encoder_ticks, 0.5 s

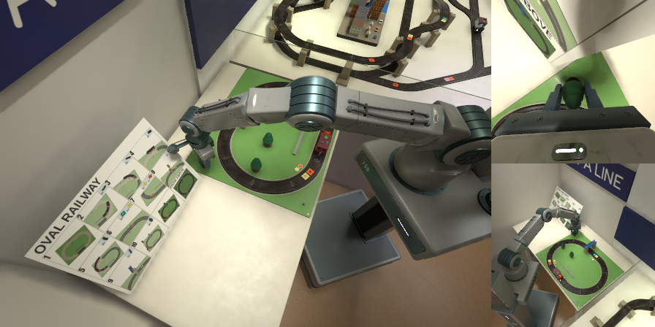R joints 16 73 -22 59 27 53 -60, 656 -298 836, 0 0 -100, 35 -94 0, 41. Torso joints 614. Base. Camera 652 192 1617, -16 -48 -86, -96 28 2
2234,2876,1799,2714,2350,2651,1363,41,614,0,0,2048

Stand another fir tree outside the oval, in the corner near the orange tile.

2234,2878,1799,2713,2350,2651,1363,64,614,0,0,2048
